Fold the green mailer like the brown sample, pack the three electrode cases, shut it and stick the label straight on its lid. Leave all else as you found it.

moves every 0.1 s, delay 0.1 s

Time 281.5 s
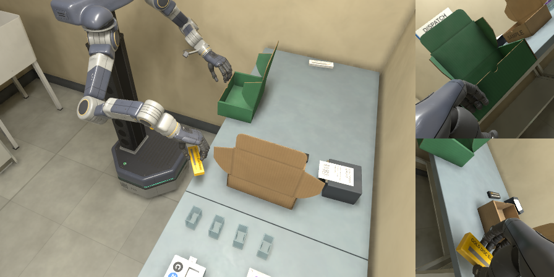C549 R488705412514595474597493524031t515524624i521569626m504569626r488565622l473565610e393684447 L516718537531591472432542560046t515484624i521422625m504422626r488422622l473420609e473706643

R500495557493511484500
R503493560493512484500
R508491560493513487500
R513490559494513491500
R518489557496512494500
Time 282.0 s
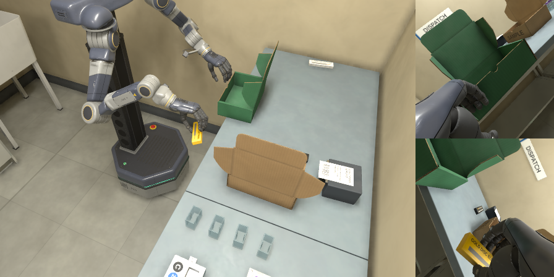C549 R490702443531585457595468505030t515524624i521569626m504569626r488565622l473565610e384707467 L516718537531591472432542560046t515484624i521422625m504422626r488422622l473420609e473706643

R522489553498512497500
R527491549501511501500t499525492r500496499e551489484
R530491545503510504500e563477476
R534490542505509506500e575472485
R539491543509509508500e579468498
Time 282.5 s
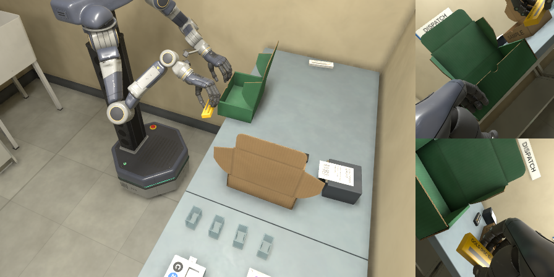C549 R503697471520585452594469484030t514524624i521569626m504569626r488565622l473565610e409707468 L516718537531591472432542560046t515484624i521422625m504422626r488422622l473420609e472705643

R542493543512509510500e576466511
R543496542513508511500e568467522
R543501540512507509500e555471528
R543506538510505506500e542476530
R540516535506502503500
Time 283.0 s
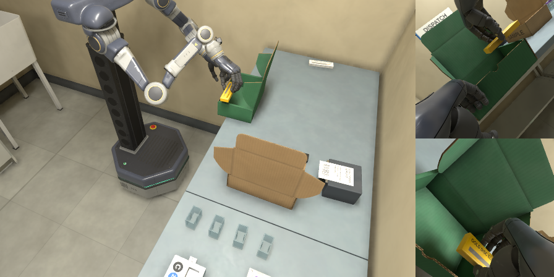C549 R526696495496595470593492465030t514524624i521569626m504569626r488565622l473565610e447690476 L516718538531591472432542560046t515484624i521422625m504422626r488422622l473420609e472706643

R536527531
R528540522
R519549514
R509543507
R502529501
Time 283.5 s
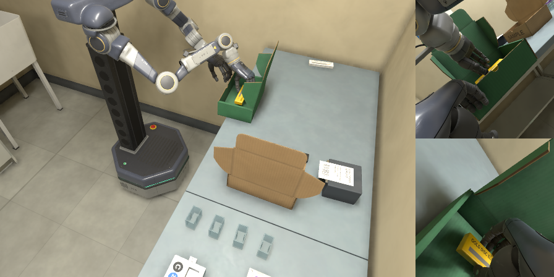C549 R541715509493596474593496463030t514524624i521569626m504569626r488565622l473565610e456688491 L516718538531591472432542560046t515484624i521422625m504422626r488422622l473420609e472705643

R498517499
R498510499500500500500t501523493i499487496
R499506499t500510498i500494499m500497499r500498499
Rt500499500i500501500m500501500r500501500
Rt500499500i500502500m500502500r500502500l500502500
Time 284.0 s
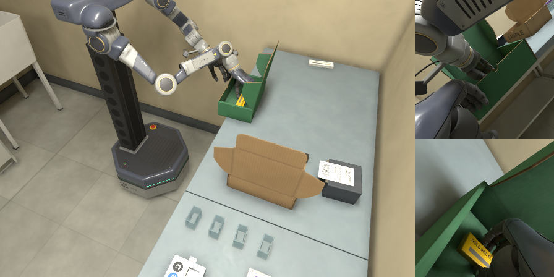C549 R542722509494596473593496463032t514523624i521569626m504569626r487565622l473565610e454691492 L516717538531591472432542560046t515484624i521422625m504422626r488422622l473420609e472705643

Rt500498500i500503500m500503500r500504500l500504500
Rt500497500i500504500m500504500r500505500l500505500
Rt500492500i500508500m500508500r501511500l500513500
Rt501494500i500506500m500506500r501512500l500513500
Rt501494500r500510500
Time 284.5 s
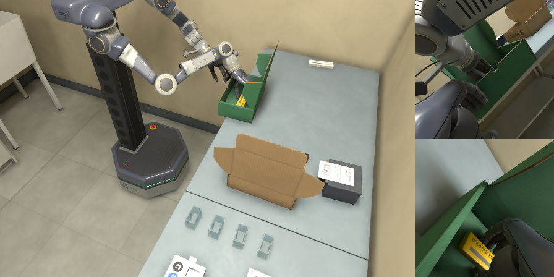C549 R542722509494596473593496463043t514519624i521577626m504577626r488574622l473575610e454691492 L516718538531591472432542560046t515484624i521422625m504422626r488422622l473420609e472705643

Rt502495500r499504500
R498500500r499500500
R498495500
R498488500500500499500e503494496
R497471499500498497500t500501501l500499500
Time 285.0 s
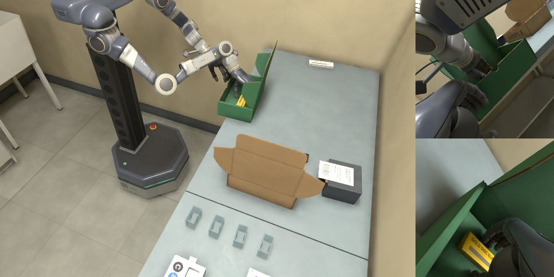C549 R541721509494596474593496464050t515513624i521578626m504579626r487579621l473581610e454691492 L516718538531591472432542560046t515484624i521422625m504422626r488422622l473420609e472705643

R494454499501495494500i500499500m500499500l500500499
R486447498502493491500t500503500l500499500
R474452496503491490500r500499500
R461471493504490489500
R449492490504490489500e453533477
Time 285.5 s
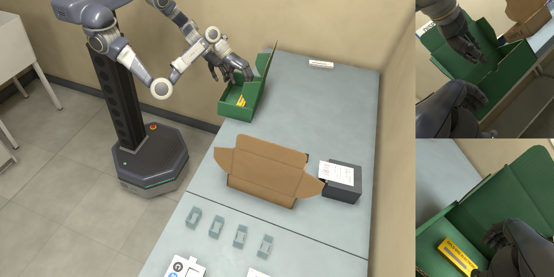C549 R534698508512597478595483475047t516516624i521578626m504578626r487579621l473580609e451690484 L516718538531591472432542560046t515484624i521422625m504422626r488422622l473420609e472705643

R443506489504490490500
R442511490504489490500
R448514491504490491500
R456517492504491492500
R465522492504491493500
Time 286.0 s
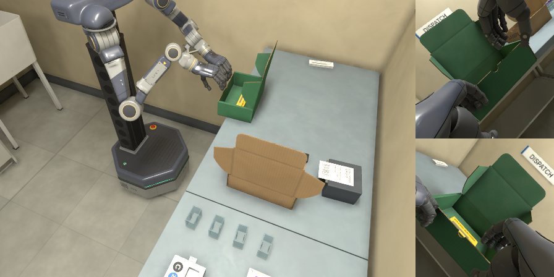C549 R506702501534594490593466491047t516516624i521578626m504578626r487578621l473580610e417712479 L516717537531591472432542560046t515484624i521422625m504422626r488422622l473420609e472705643

R480534492504493495500
R495543492503495496500
R500530495
R500510498499500499500
hold
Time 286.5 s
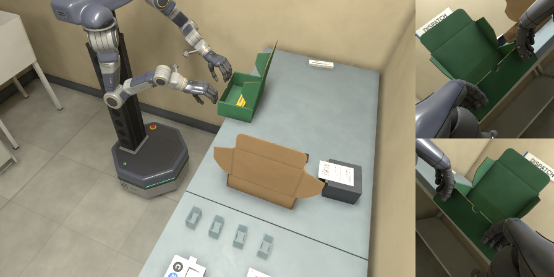C549 R500717498542591499591458498047t516516624i521578626m504578626r487578621l473580610e392723512 L516718538531591472432542560046t515484624i521422625m504422626r488422622l473420609e473705643

hold
hold
hold
hold
R498500500
hold
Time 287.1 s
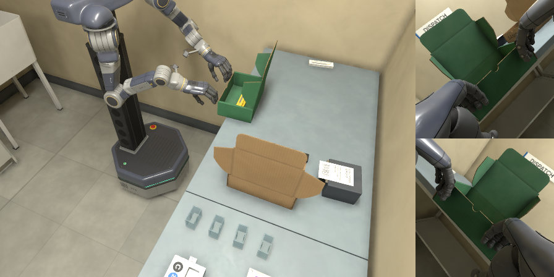C549 R500717498542591498591458498047t516516624i521578626m504578626r487578621l473580610e391723514 L516718538531591472432542560046t515484624i521422625m504422626r488422622l473420609e472705643

hold
hold
R504500497 L503499498
R509500495500499500500 L508499495
R511500494 L510500493500499500500
